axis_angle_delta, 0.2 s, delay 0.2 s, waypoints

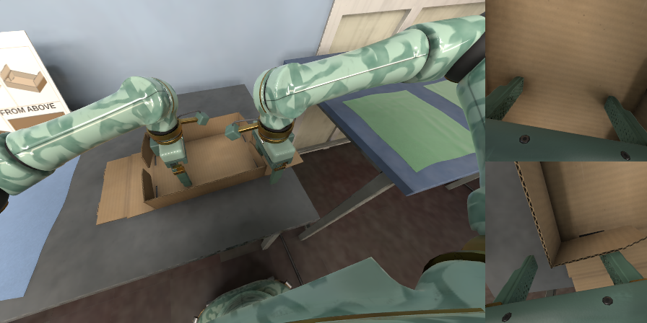R 446 -153 42, 0 0 -100, 100 4 0, 82. L 533 61 15, 0 0 -100, -100 -3 0, 110. Base. Head -17 54. Camera 233 -21 398, 56 -17 -81, -29 -96 0

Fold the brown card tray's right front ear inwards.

right position: 0.4 3.8 0.0; rotation: -0.03 0.99 0.12 1.4; gripper: 5.0
left position: 0.0 0.0 -0.9; rotation: -0.80 0.60 -0.09 0.6; gripper: 11.0
base: 0.0 0.0 0.0
head: 0.6 -0.4
